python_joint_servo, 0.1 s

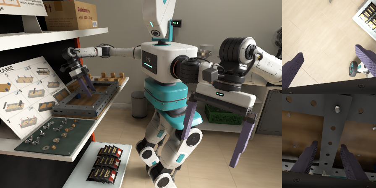R joints 92 36 -85 79 -68 103 -104, 457 -170 40, -34 19 -92, -49 -87 0, 56. L joints 87 129 -61 124 102 -97 18, 209 544 120, 25 9 -96, 36 -93 0, 128. Torso joints 319. Base. Camera 500 806 435, -33 -86 -40, -93 36 -1
right.servo_j([1.602, 0.627, -1.486, 1.379, -1.181, 1.789, -1.812])
right.gripper.move(0.056)
left.servo_j([1.525, 2.255, -1.061, 2.160, 1.787, -1.690, 0.319])
left.gripper.move(0.128)
torso.move(0.319)
base.move(0.000, 0.000, 0.000)

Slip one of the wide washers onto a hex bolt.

right.servo_j([1.631, 0.624, -1.471, 1.375, -1.162, 1.822, -1.798])
